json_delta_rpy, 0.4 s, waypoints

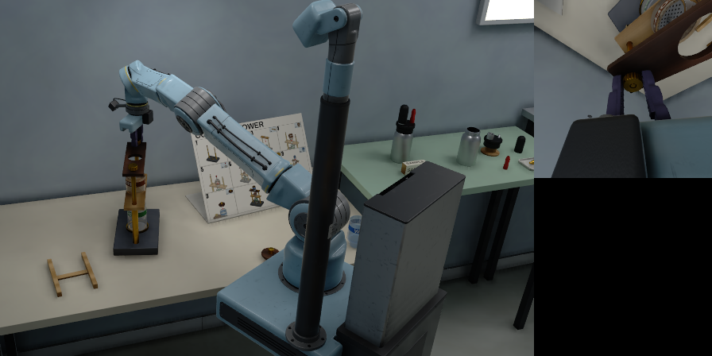R 758 -48 292, -1 -1 -100, -39 92 -1, 24. Base. Camera -627 1089 1159, 54 -69 -49, -76 -64 6

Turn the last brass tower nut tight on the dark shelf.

{"arm": {"position": {"x": -9.9, "y": 3.7, "z": 0.9}, "rotation": {"roll": 0.2, "pitch": -1.0, "yaw": -47.5}, "grip": 0.01}, "base": {"forward": -0.1, "left": -0.1, "turn_left": 0.0}}
